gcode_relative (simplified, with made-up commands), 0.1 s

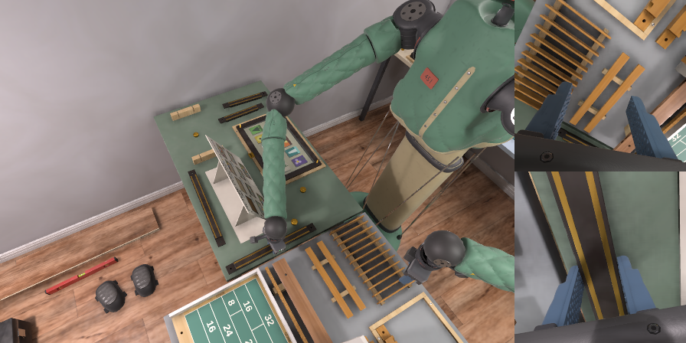R 771 61 15, 0 0 -100, 1 -100 0, 36. L 504 410 333, 0 0 -100, 92 39 0, 58. Base. Camera 1039 434 1267, -25 -50 -83, -89 45 1

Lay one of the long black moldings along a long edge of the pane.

T1 G91 G1 X0.0 Y0.3 Z10.9 A0.0 B0.0 C0.0 S29.5
